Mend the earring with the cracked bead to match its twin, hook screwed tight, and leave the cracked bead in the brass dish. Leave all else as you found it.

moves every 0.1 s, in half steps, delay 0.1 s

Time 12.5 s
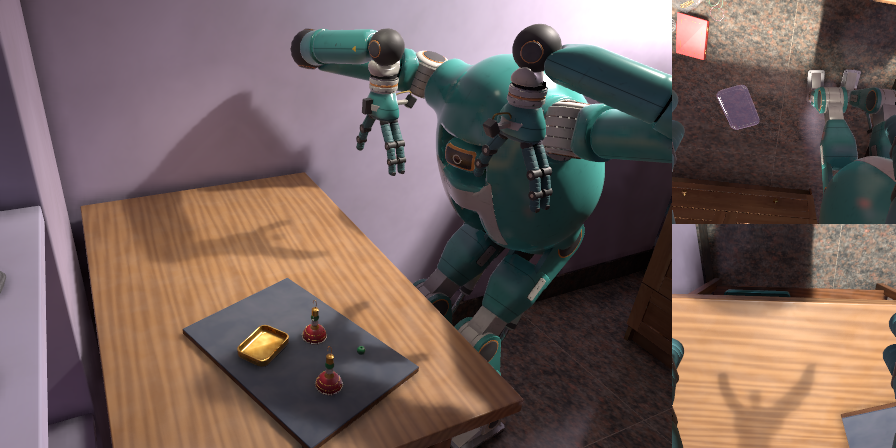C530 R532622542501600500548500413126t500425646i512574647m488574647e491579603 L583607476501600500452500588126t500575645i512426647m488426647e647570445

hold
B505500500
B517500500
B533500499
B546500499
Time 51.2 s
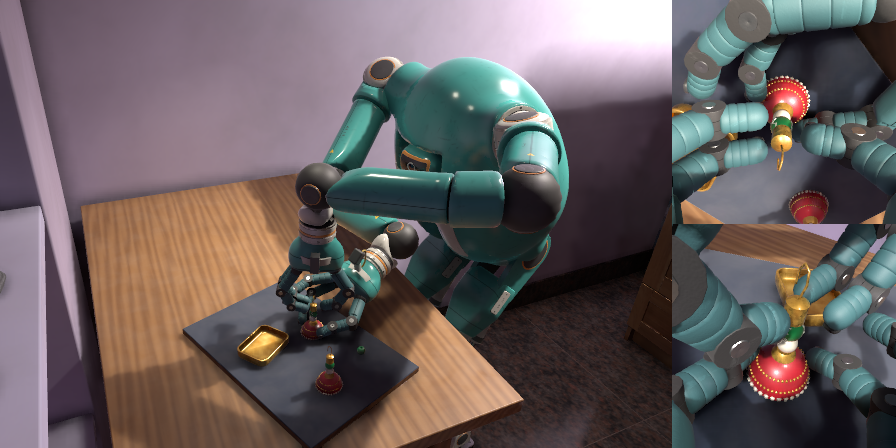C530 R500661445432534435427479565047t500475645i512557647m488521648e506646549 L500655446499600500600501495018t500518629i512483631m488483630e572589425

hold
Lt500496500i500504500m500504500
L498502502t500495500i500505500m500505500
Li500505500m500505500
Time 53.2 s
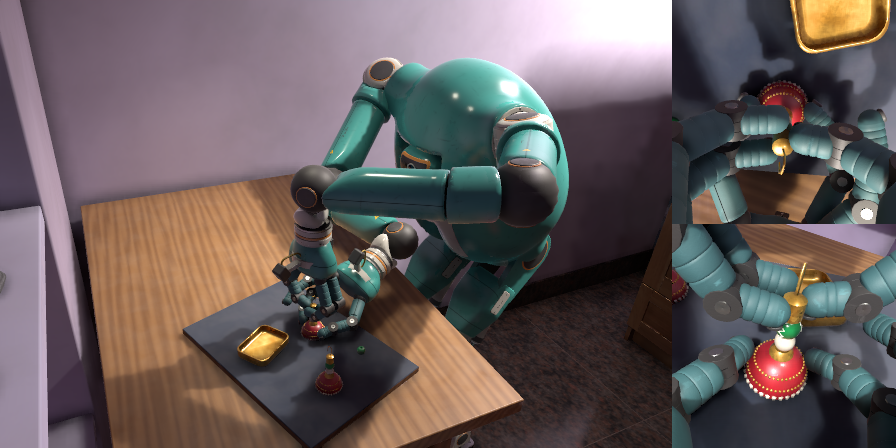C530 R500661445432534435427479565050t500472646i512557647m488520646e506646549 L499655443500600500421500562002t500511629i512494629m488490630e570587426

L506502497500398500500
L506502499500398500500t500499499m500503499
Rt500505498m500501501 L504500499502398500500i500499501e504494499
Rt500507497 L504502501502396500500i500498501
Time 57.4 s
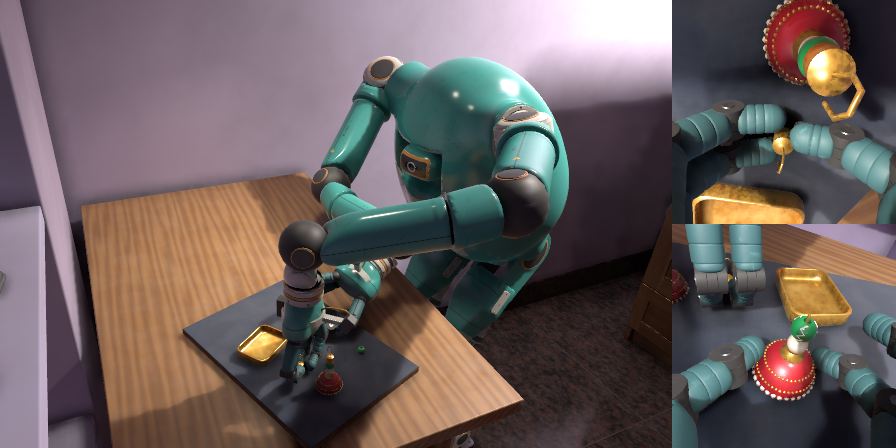C530 R500661445432534435427479565045t500479645i512557647m488525648e506646550 L496666420500600500463500407004t500512629i512493630m488490631e568591426

L500506500
L498504500
L500504500
L500506500
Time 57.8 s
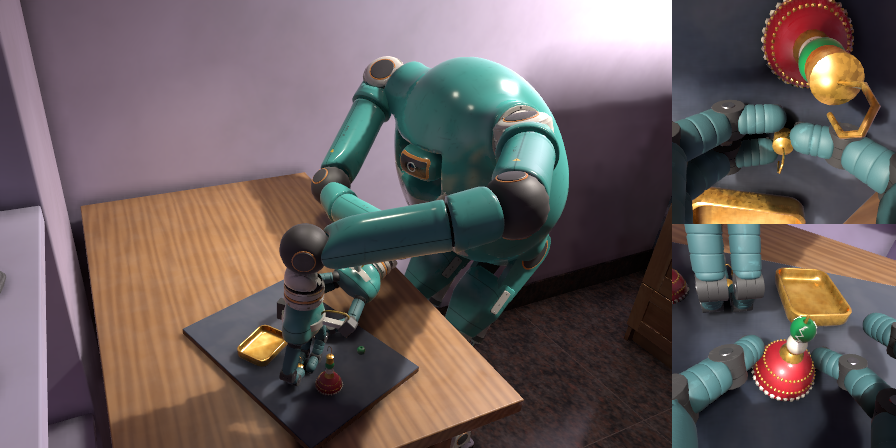C530 R500661445432534435427479565045t500479645i512557647m488525647e506646550 L496667420500600500463500407004t500512629i512493630m488490631e569592426

L500500500
hold
hold
hold
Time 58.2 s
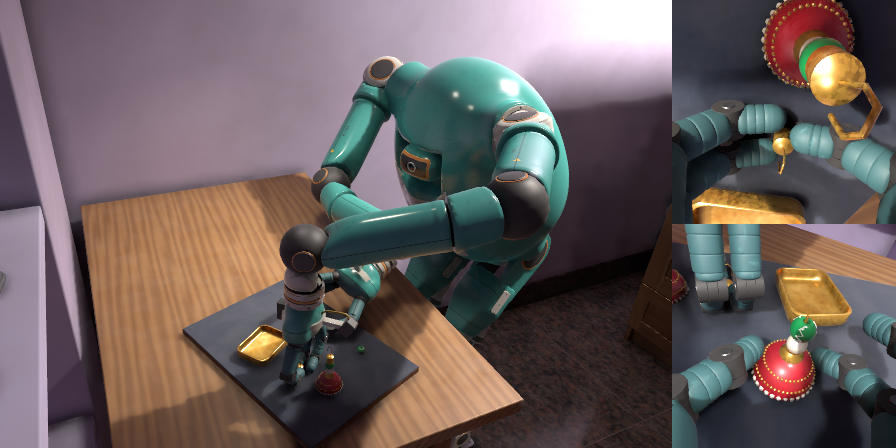C530 R500661445432534435427479565045t500479645i512557647m488525647e506646550 L496667420500600500463500407004t500512629i512493630m488490630e569592426

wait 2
Lt500499500m500503499
Lm500501500
Lt500501500i500499500m500499500
Lt500503500i500497500m500497500
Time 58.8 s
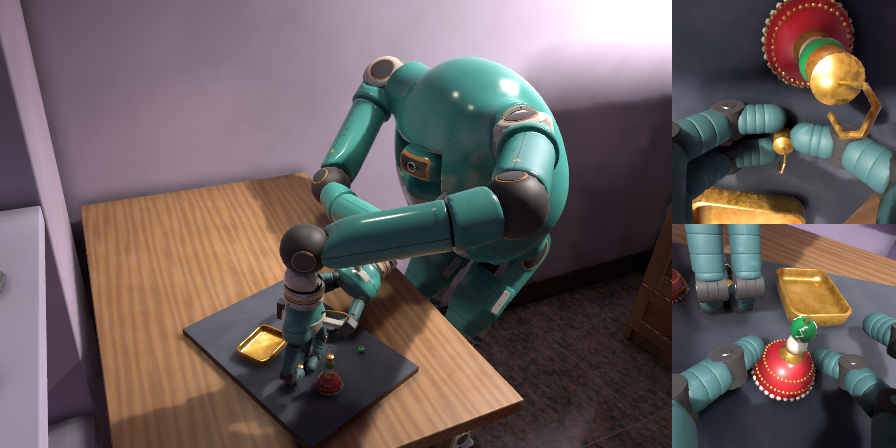C530 R500661445432534435427479565045t500479645i512557647m488525647e506646550 L496667420500600500463500407004t500512630i512493630m488490631e569592426

Lt500504500i500496500m500496500
Lt500505500i500492501m500494500
Lt500504500i500493501
Lt500503500
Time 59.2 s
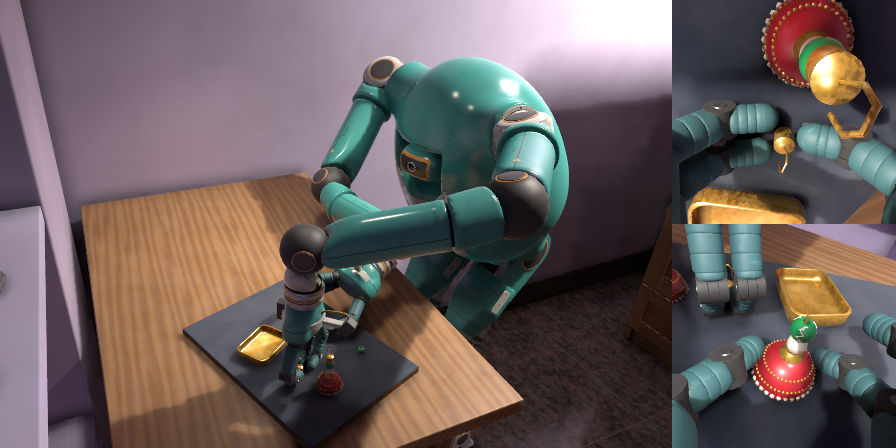C530 R500661445432534435427479565045t500479645i512557647m488525647e506646550 L496667420500600500463500407014t500517629i512487630m488485631e569592426

Li500497500
Lt500499500
Lt500499500
hold
L500494500
L500476500m500499500
